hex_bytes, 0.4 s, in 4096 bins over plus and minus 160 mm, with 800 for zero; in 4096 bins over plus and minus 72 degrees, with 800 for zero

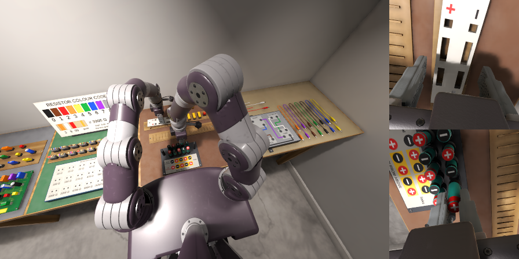R -71 623 321, -1 100 -1, -24 1 97, 17. L -213 681 513, 1 100 -1, -18 1 98, 72. Base. Camera 746, 0 85 52, 100 0 0

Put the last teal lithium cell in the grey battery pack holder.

7FA7FF91F7FD7EC7FFDBA7FD80480B8008008003B0800800800
